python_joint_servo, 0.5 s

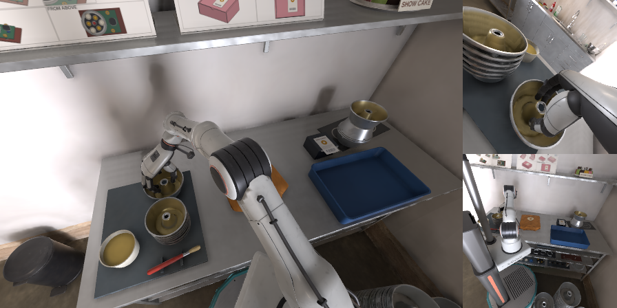R joints -61 55 64 -116 -81 94, 271 647 921, 0 0 -100, -88 47 0, 51, tips 21 30 177, 33 102 178, 9 102 178, -14 57 94, -30 55 84. Torso joints 583. Base. Head 26 50. Camera 10 194 1645, 58 28 -77, 44 -90 0
arm.servo_j([-1.057, 0.956, 1.115, -2.033, -1.410, 1.642])
arm.gripper.move(0.051)
arm.move_thumb(0.021, 0.030, 0.177)
arm.move_index(0.033, 0.102, 0.178)
arm.move_middle(0.009, 0.102, 0.178)
arm.move_ring(-0.014, 0.057, 0.094)
arm.move_little(-0.030, 0.055, 0.084)
torso.move(0.583)
base.move(0.000, 0.000, 0.000)
head.move(0.455, 0.873)

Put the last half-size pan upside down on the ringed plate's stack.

arm.gripper.move(0.038)
arm.move_thumb(0.021, 0.035, 0.176)
arm.move_index(0.033, 0.095, 0.178)
arm.move_middle(0.009, 0.097, 0.177)
arm.move_ring(-0.014, 0.057, 0.093)
arm.move_little(-0.030, 0.056, 0.084)
